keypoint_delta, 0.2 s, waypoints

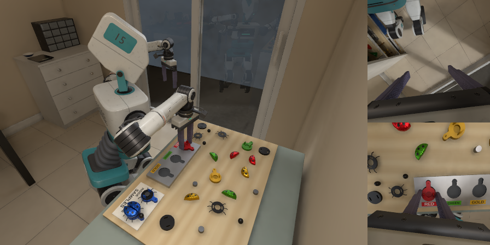R 5 625 707, 0 100 0, -66 0 -75, 46. L -101 583 1295, 0 100 0, -54 0 84, 128. Base. Camera 672, 0 58 81, 100 1 0

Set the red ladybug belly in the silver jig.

R502505499495500493506500507 L500500500 B500500500
